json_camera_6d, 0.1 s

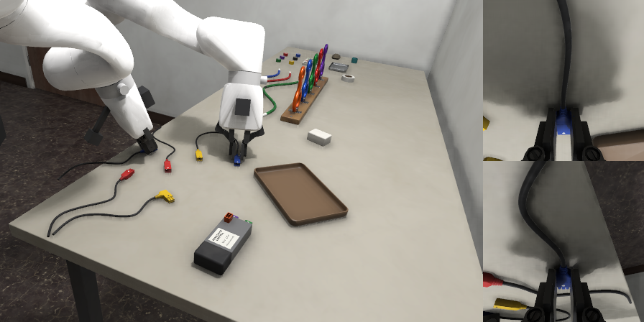R -224 -46 807, 21 69 69, -64 -44 63, 13. L -8 -29 821, -9 98 18, 100 8 5, 13. Camera 417, 10 -86 -50
{"right": {"position": [-0.224, -0.046, 0.807], "rotation": [-0.739, 0.575, -0.350, -0.641, -0.441, 0.628], "gripper": 0.013}, "left": {"position": [-0.008, -0.029, 0.821], "rotation": [-0.039, -0.180, 0.983, 0.995, 0.082, 0.054], "gripper": 0.013}}

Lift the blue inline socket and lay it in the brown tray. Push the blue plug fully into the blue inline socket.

{"right": {"position": [-0.224, -0.047, 0.807], "rotation": [-0.739, 0.575, -0.351, -0.641, -0.441, 0.628], "gripper": 0.000}, "left": {"position": [-0.008, -0.029, 0.821], "rotation": [-0.038, -0.180, 0.983, 0.995, 0.083, 0.054], "gripper": 0.000}}
